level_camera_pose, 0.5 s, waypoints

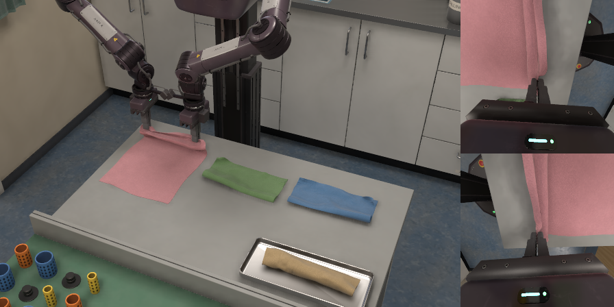R -298 1174 1647, -1 100 -1, -36 -1 -93, 2. L -128 1173 1572, -1 100 -2, 48 2 88, 2. Base. Camera 2069, -1 62 78, 100 1 0
R426793662499600499464499407002 L468793643499600498548502588002 B500500500

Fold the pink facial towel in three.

R422797654505599511447512416000 L464796635506599511530488595003
